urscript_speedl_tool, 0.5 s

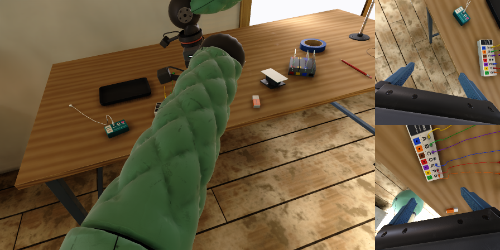R 12 378 654, 15 99 -1, 9 0 100, 110. L -43 374 418, -42 90 14, 32 1 95, 110. Camera 500, -5 65 75, 100 8 0

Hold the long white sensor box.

speedl(in_tool([0.114, -0.004, 0.040, -0.01, -0.04, -0.08]), a=5) # right
rq_move(0) # right
speedl(in_tool([-0.024, 0.236, 0.040, 0.01, 0.44, -0.01]), a=5) # left
rq_move(0) # left
